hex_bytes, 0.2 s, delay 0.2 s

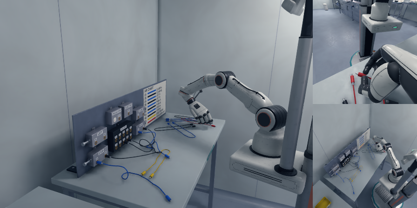R 390 587 1653, 48 86 15, 27 2 -96, 0, tips 24 52 154, 27 78 156, 9 64 90, -15 61 80, -31 59 72. Base. Camera 1471, 0 26 97, 100 -1 0

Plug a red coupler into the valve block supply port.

9306EE5ED9388776D8FFF80D8257E980E7D97E78008008008008008008057F3802800800800
